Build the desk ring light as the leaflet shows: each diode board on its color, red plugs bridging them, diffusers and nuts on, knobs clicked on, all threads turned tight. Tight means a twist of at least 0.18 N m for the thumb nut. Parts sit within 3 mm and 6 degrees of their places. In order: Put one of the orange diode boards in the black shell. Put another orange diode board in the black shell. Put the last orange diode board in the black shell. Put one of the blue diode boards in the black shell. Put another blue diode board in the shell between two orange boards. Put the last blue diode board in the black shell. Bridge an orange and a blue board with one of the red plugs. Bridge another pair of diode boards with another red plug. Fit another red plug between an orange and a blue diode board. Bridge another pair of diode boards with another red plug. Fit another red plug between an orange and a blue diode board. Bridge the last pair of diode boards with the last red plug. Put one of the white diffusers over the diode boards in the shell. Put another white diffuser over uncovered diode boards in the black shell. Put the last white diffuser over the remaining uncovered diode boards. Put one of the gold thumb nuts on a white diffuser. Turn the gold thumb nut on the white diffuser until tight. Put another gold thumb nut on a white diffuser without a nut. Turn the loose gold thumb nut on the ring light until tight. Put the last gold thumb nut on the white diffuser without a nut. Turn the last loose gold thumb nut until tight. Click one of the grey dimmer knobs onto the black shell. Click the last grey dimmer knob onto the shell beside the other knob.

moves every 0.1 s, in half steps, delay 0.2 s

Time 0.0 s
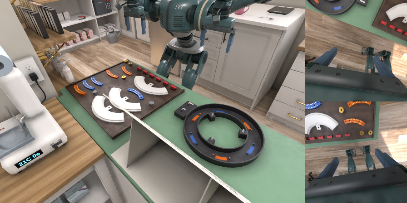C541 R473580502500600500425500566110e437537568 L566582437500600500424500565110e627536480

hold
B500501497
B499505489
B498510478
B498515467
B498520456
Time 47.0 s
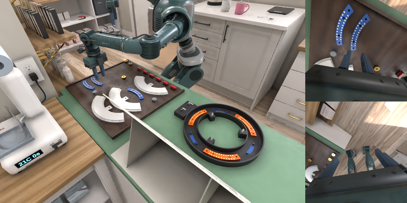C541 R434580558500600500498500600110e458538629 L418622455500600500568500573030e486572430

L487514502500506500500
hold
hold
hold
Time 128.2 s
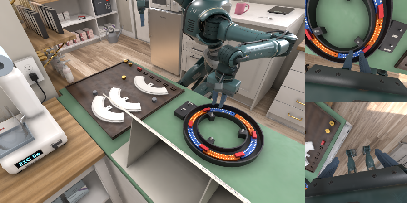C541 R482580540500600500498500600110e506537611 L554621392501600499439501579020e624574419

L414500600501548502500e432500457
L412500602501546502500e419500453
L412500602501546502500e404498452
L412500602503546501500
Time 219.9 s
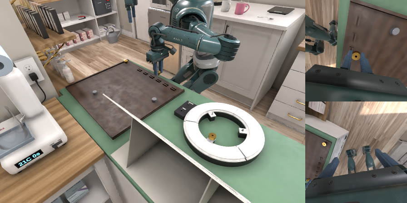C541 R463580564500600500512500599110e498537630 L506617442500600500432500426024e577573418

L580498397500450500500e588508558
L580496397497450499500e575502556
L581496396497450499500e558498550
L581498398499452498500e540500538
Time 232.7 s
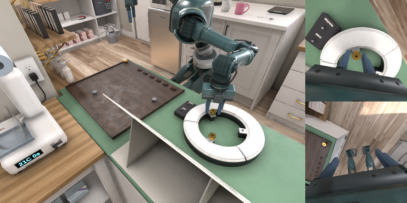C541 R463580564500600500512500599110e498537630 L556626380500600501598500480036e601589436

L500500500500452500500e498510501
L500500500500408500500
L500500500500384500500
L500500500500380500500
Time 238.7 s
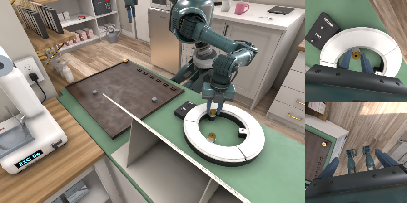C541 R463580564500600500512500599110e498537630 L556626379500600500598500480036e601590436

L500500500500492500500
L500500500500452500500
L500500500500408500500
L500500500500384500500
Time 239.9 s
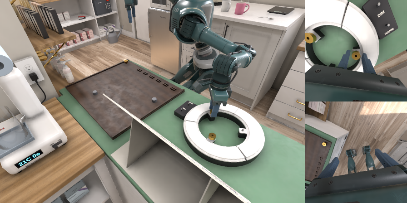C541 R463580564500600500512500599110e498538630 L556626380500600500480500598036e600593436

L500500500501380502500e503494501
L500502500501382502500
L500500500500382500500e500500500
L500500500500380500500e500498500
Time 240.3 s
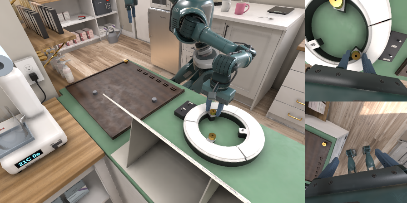C541 R463580564500600500512500599110e498538630 L556626380500600500412500547036e600593436

L500500500501380502500e503492501
L500500500499380503500
L500500500500380500500e504494502
L500500500501382502500
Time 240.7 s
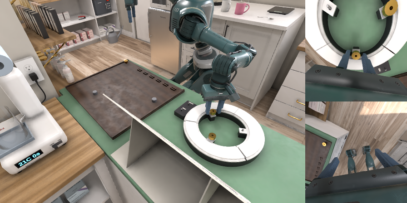C541 R463580564500600500512500599110e498537630 L556626380500600499407500462036e600592436

L500500500501382502500e503492501
L500500500501380502500
L500500500500380500500e503492501
L500500500498380501500
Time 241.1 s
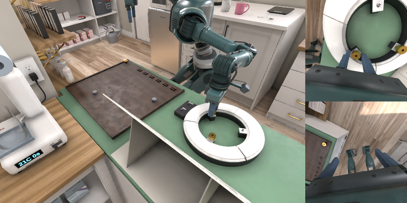C541 R463580564500600500512500599110e498537630 L556626380500600501469501405036e601591436

L500500500500388500464e504494502
L500500500501430502500
L500500500500474500500
L500500500500496500500
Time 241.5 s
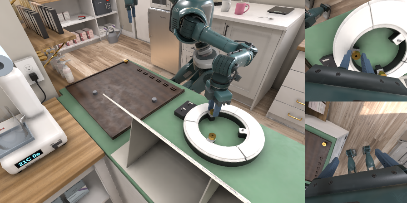C541 R463580564500600500512500599110e498537630 L556626379500600500530500405025e601590436

L500500500500508500500
L500500500500548500500
L500500500499592498500e500500500
L500500500499616498500e498508501
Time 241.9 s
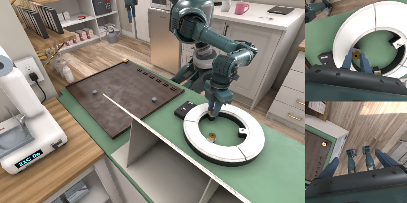C541 R463580564500600500512500599110e498537630 L556626379500600500519500402024e601590436

L500500500499620498500e498508501
L500500500499618498500e501502502
L500500500500620500500e501504502
L500500500500620500500e498508501
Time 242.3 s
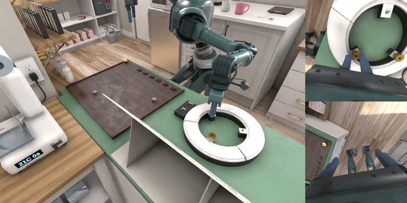C541 R463580564500600500512500599110e498537630 L556626380501600500439500421024e601591436

L500500500499618498500e497508499
L500500500499620498500e498508501
L500500500499622498500e500502500
L500500500499622498500e500500500
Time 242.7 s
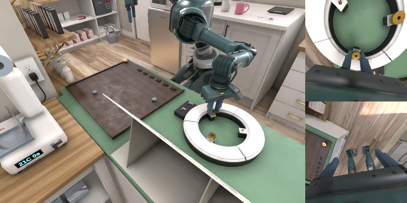C541 R463580564500600500512500599110e498537630 L556626380500600500400500496024e600592437

L500500500499620498500e499500498
L499500498499620498500e497504499
L499500498499620498500e496504498
L499500498499620498500e500500500
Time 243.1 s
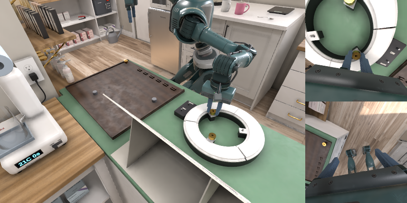C541 R463580564500600500512500599110e498537630 L556626380499600500433499574024e600593437

L500500500499620498500e499500498
L500500500497620499500e500500500
L500500500497620499500e504494502
L500500500497620499500e503494501
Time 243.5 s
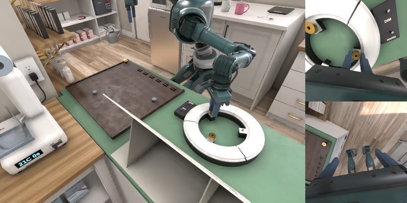C541 R463580564500600500512500599110e498537630 L556626380499600501513499599024e600593436

L500500500497620499500e503494501
L498500501497620499500e500500500
L498500501497620499500
L500500500500618500500e504494502
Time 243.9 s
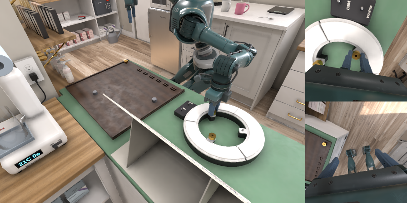C541 R463580564500600500512500599110e498537630 L556626379500600500585500553024e600592436

L500500500500612500500e500500500
L500500500500572500500
hold
hold
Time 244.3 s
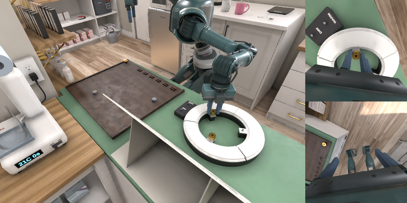C541 R463580564500600500512500599110e498537630 L556626379500600501598500483024e601591436

hold
L500500500500500500512
hold
hold
hold
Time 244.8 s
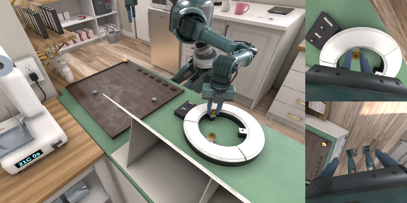C541 R463580564500600500512500599110e498537630 L556626379500600501598501481036e601591436

L500500500500474500500
L500500500500428500500
L500500500500394500500
L500500500500382500500
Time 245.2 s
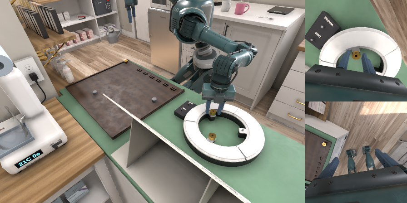C541 R463580564500600500512500599110e498537630 L556626379500600501600500494036e601591436

L500500500500380500500
L500500500501380502500e501502502
L500500500501382502500
L500500500500380500500
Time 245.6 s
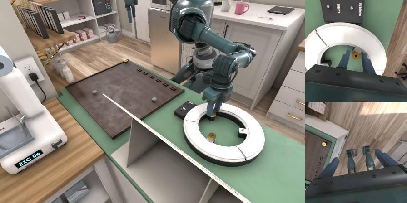C541 R463580564500600500512500599110e498537630 L556626379500600500570500571036e600593436

L500500500500380500500e497506499
L500500500501380502500e500498500
L500500500501380502500
L500502500501382502500e500500500
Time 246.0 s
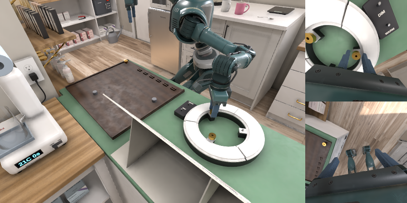C541 R463580564500600500512500599110e498537630 L556626379500600500490500600036e600593437

L500500500500382500500
L500500500500380500500e503496501
L500500500501380502500
L500500500501380502500e503494501
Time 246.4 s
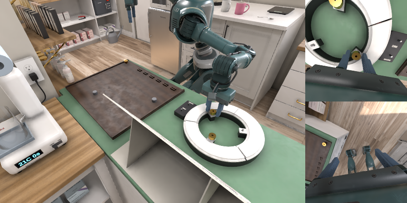C541 R463580564500600500512500599110e498537630 L556626379500600500418500557036e600594436

L500500500501380502500e503492501
L500500500500380500500
L500500500500382500500e504494502
L498500501500382500500e503492501
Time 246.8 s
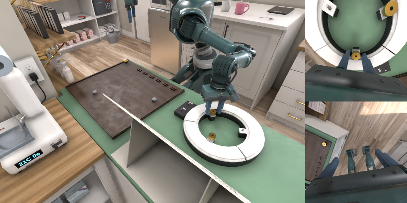C541 R463580564500600500512500599110e498537630 L556626379500600500404500473036e600593436

L501500502501380502500e503494501
L500500500499380503500e500500500
L502500499498380501500e504494502
L500500500500380500500
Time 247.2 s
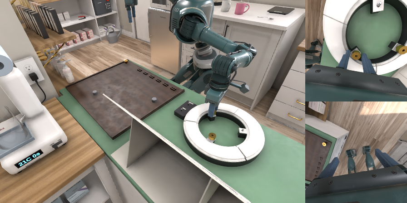C541 R463580564500600500512500599110e498537630 L556626380500600500458501409036e600592436

L500500500501406502464
L499500498501452502500
L500500500
hold
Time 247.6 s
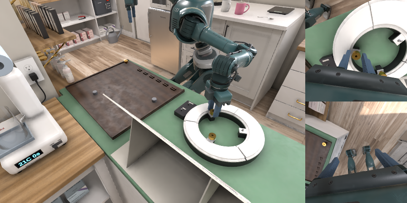C541 R463580564500600500512500599110e498537630 L556626379500600500531500405026e600592436

L500500500499526498500
L500500500499570498500
L500500500499602498500e504494502
L500500500500612500500e501502502
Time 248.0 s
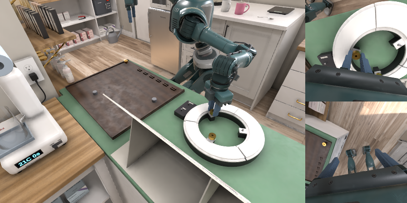C541 R463580564500600500512500599110e498537630 L556626380500600500520500402024e601591436

L500500500500614500500e497508499
L500500500499614498500e498508501
L500500500499614498500e498508501
L500500500500614500500e501502502
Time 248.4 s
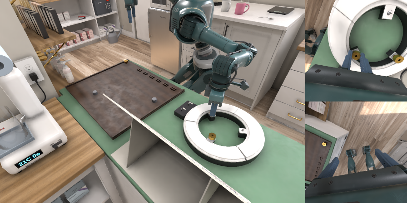C541 R463580564500600500512500599110e498537630 L556626380500600500442500418024e600592436

L500500500500614500500e501502502
L500500500499614498500e497506499
L500500500499614498500e497506499
L500500500499614498500e501502502
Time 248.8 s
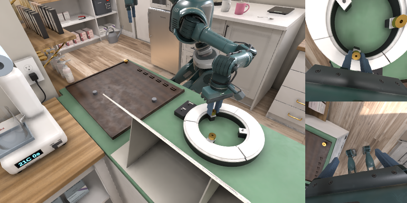C541 R463580564500600500512500599110e498537630 L556626380500600500401500488024e600593437

L500500500499614498500e500502500
L500500500499614498500e500500500
L500500500499614498500e500500500
L500500500499614498500e499498498
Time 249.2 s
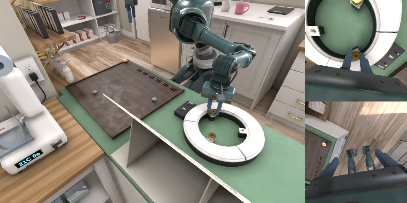C541 R463580564500600500512500599110e498537630 L556626380499600500424500565024e600593437

L500500500499614498500e500500500
L500500500499616498500e500500500
L500500500497614499500e500500500
L500500500497614499500e500500500
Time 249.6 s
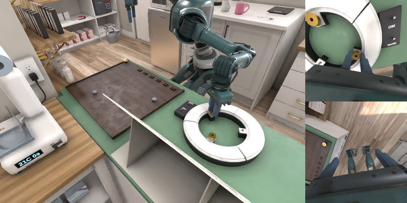C541 R463580564500600500512500599110e498537630 L556626380499600501496499600024e600593436

L500500500497602499500
L500500500497582499500e503494501
L500500500497566499500
L500500500500562500500e500500500
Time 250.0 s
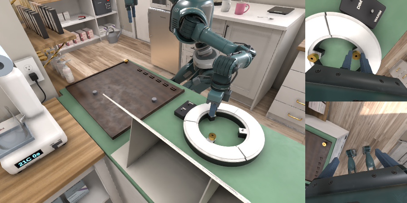C541 R463580564500600500512500599110e498537630 L556626379500600501571500570024e600592436

L500500500500548500500
L500500500500524500500
hold
hold
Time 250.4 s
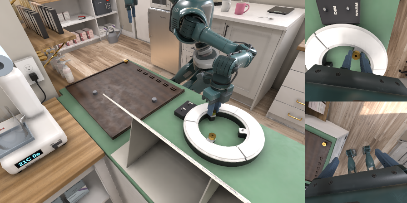C541 R463580564500600500512500599110e498537630 L556626379500600501590500544024e600592436

L500500500500502500512
hold
hold
hold
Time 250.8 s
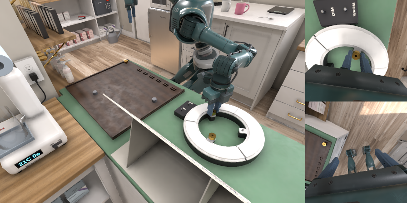C541 R463580564500600500512500599110e498537630 L556626379500600501590500543029e600592436

hold
hold
L500486500e504482499
L496472505e506470498
L478466527500498500500
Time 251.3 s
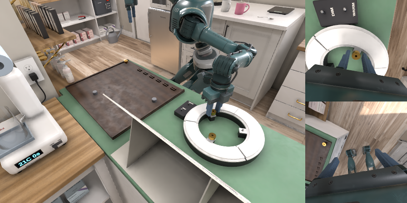C541 R463580564500600500512500599110e498537630 L556626380500600501590500543036e601590436

L454468556500496500500
L435480579500494500500e498514501
L427494591500494500500e500504500
L421502598501494502500e506464498
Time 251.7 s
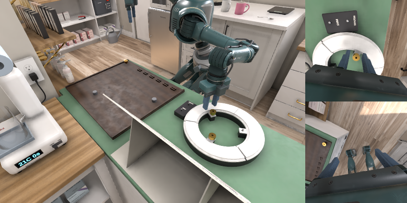C541 R463580564500600500512500599110e498537630 L549619387500600500590500545036e601589436

L422502602503494501500e504430492
L420502603503494501500e489444481
L419504602503494501500e467474467
L419504602503494501500e456492457
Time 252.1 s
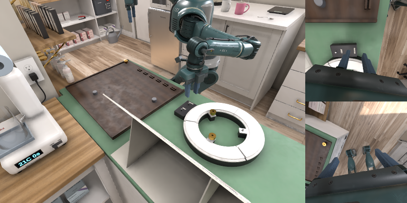C541 R463580564500600500512500599110e498537630 L531619410500600499587500549036e601579434

L421502600503494501500e439494450
L419500602501494502500e420494443
L421502598501494502500e407492442
L421504600503494501500e385490443
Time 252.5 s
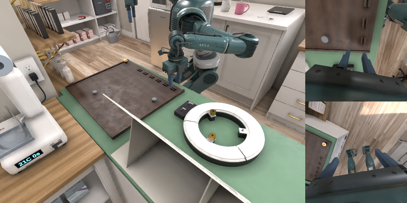C541 R463580564500600500512500599110e498537631 L517619429500600500585500552036e588577424

L423502599502494499500e371488446
L421502598502494499500e354490457
L421502598501494502500
L421500598501494502500
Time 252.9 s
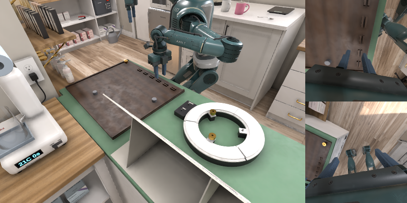C541 R463580564500600500512500599110e498537630 L498620452501600499583500556036e561575413

L420500599500494500500
L420502596502494499500
L421502598503494501500
Re501500502 L421502598501494502500e364494552
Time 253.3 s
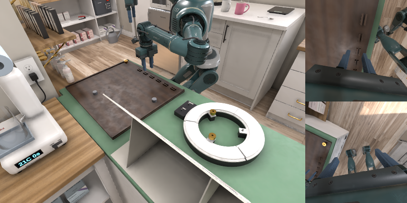C541 R463580564500600500512500599110e498537630 L483620471501600499580500559036e527574415

L420502596500494500500e371492567
L418500595500494500500e386492571
L420502596501494502500
L426504587499494503500
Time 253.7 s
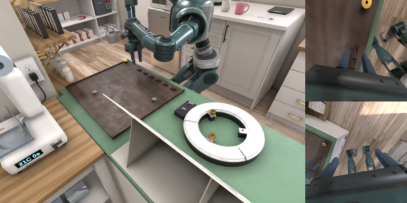C541 R463580564500600500512500599110e498537630 L467621492501600499578499563036e499573428

L436508576
L452510554501498502500
L472512529501498502500
L487508509
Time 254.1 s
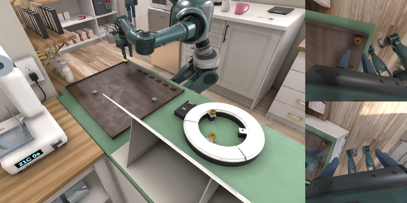C541 R463580564500600500512500599110e498537630 L453622510501600499576500565036e484573444

hold
hold
hold
hold
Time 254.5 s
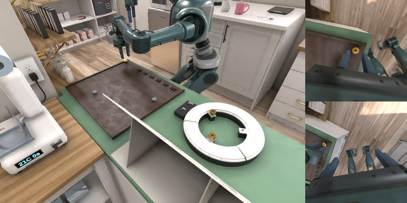C541 R463580564500600500512500599110e498537630 L450623512500600499575500566036e483574445

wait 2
L498508501500502500500
L497518499500506500500
L497528499500506500500
L497532499501506502500
L498528501
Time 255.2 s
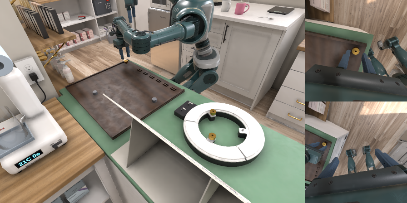C541 R463580564500600500512500599110e498537630 L450626512500600500577500564036e483575445

L500522500
L500512500
L500508500
hold
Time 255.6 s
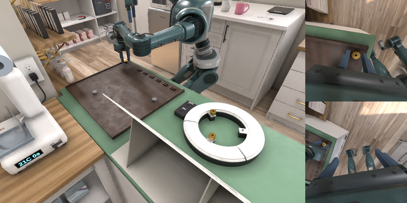C541 R463580564500600500512500599110e498537630 L449631512500600500578500562036e483578445

hold
L500500500500500500464
hold
hold
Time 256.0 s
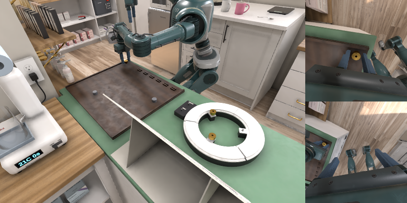C541 R463580564500600500512500599110e498537630 L449632512500600500578500562035e483578445

hold
hold
hold
L500484500
L502466496500498500500e501478497
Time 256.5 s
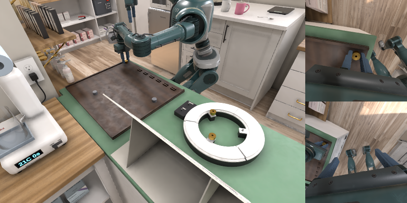C541 R463580564500600500512500599110e498537630 L449632512500600500578500562024e483578445

L510446483500486500500
L523436467499472498500
L541448443501450497500
L556472423501434497500
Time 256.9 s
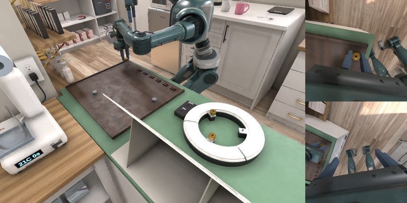C541 R463580564500600500512500599110e498537630 L451624510499600500574500568024e486573442

L564490413500426500500
L565496411500424500500
L564498413499424498500
L562498414501426497500
